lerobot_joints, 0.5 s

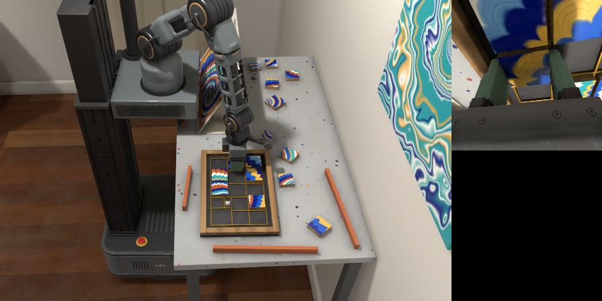R joints 44 42 124 -1 14 -45, 313 -246 852, -1 0 -100, 2 -100 0, 50. Torso joints 587. Base. Camera 262 -1329 2007, 1 70 -71, 100 0 1
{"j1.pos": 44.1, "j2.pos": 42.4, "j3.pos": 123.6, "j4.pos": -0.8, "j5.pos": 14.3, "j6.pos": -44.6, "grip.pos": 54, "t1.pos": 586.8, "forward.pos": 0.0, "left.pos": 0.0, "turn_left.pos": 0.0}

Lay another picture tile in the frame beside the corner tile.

{"j1.pos": 44.1, "j2.pos": 42.4, "j3.pos": 123.6, "j4.pos": -0.8, "j5.pos": 14.3, "j6.pos": -44.6, "grip.pos": 70, "t1.pos": 586.9, "forward.pos": 0.1, "left.pos": 0.0, "turn_left.pos": 0.0}
